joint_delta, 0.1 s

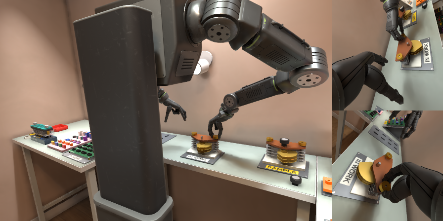R joints 53 45 -95 105 53 -32 3, 408 -73 97, 0 -1 -100, 39 92 -1, 16, tips 7 25 103, 22 53 105, 8 55 105, -8 33 50, -18 33 45. L joints 35 58 -66 121 50 -45 5, 404 139 164, 1 0 -100, -57 82 -1, 81, tips 13 10 103, 20 -89 104, 5 -90 105, -8 -34 56, -18 -33 50. Torso joints 881. Base. Camera -468 -364 425, 83 53 -20, 52 -85 -8

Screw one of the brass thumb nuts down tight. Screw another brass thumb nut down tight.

R374503619557243386800484t514544471i494476487m496473484r500500499l500501498 L500499500501498499502500t500500500i500500500m500500501l500500500 B500500500
